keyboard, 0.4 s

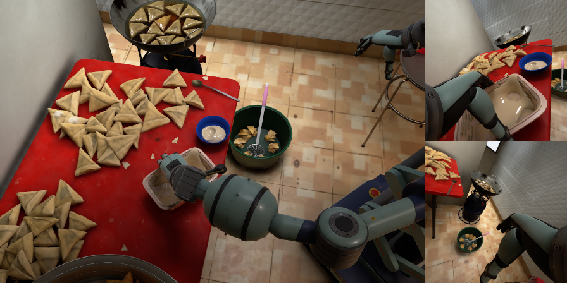R 465 808 803, 0 100 0, -56 0 83, 96, tips 15 -12 123, 21 106 124, 4 106 125, -13 107 122. L -86 925 494, 7 99 12, 57 6 -82, 96, tips 18 19 121, 21 -110 122, 3 -104 125, -13 -105 122. Camera 988, 0 83 55, 100 0 0

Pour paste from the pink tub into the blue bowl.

L> a1 f3 s1 i1 l1 x1
